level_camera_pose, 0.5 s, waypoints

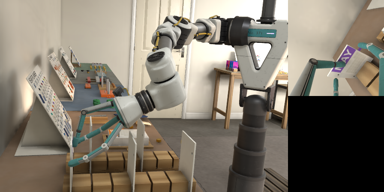R -181 269 744, -88 45 -17, 44 89 9, 105, tips 0 23 184, 67 38 200, -67 38 200. Base. Camera 1222, 1 19 98, 100 -6 0
R455567436412545483544589509105t500500500i500500500m500500500 B500500500

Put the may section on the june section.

R455567436412545483544589509074i479489502m521490502
